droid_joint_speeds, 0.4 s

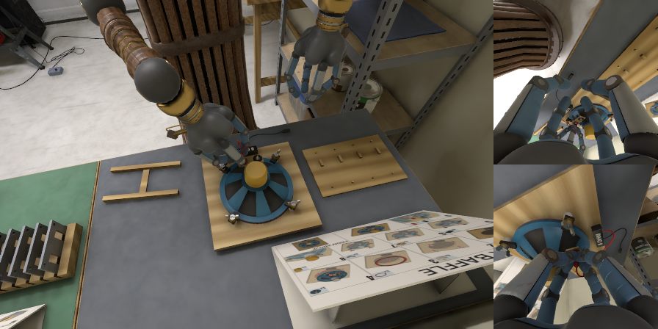R joints -19 -12 9 109 26 -81 -93, 489 -67 93, 18 44 -88, -26 88 39, 5, tips 0 -7 176, 7 3 177, 2 17 178, -15 -3 176. L joints 1 -19 -2 126 9 -104 -111, 399 190 148, 6 -16 -99, 40 91 -12, 35, tips 0 28 179, 27 0 179, 0 -27 179, -27 0 179. Torso joints 622. Base. Camera 860 -173 621, -53 18 -83, 39 92 -4

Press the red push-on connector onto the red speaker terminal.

[0.00, -0.01, 0.00, 0.02, 0.00, -0.01, 0.00, 0.92, 0.000, -0.051, 0.014, 0.061, 0.000, 0.021, 0.000, 0.046, 0.019, -0.038, 0.001, 0.016, 0.00, 0.00, 0.00, 0.00, 0.00, 0.00, 0.00, 0.82, 0.000, 0.000, 0.000, 0.000, 0.000, 0.000, 0.000, 0.000, 0.000, 0.000, 0.000, 0.000, 0.000, 0.000, 0.000, 0.000]
